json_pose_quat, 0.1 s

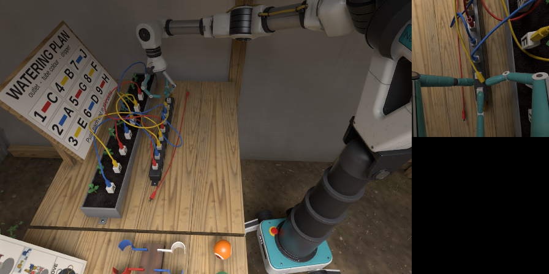R 557 -518 72, -9 24 -97, 69 -69 -23, 26, tips 0 -19 167, 17 10 168, -17 10 168. Base. Camera 473 331 786, -8 -65 -76, -99 11 1
{"arm": {"position": [0.557, -0.518, 0.072], "rotation": [0.127, -0.919, -0.372, -0.003], "gripper": 0.026, "thumb": [0.000, -0.019, 0.167], "index": [0.017, 0.010, 0.168], "middle": [-0.017, 0.010, 0.168]}, "base": [0.000, 0.000, 0.000]}

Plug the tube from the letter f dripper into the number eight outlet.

{"arm": {"position": [0.557, -0.515, 0.068], "rotation": [0.127, -0.920, -0.371, -0.005], "index": [0.016, 0.010, 0.168], "middle": [-0.017, 0.011, 0.167]}}
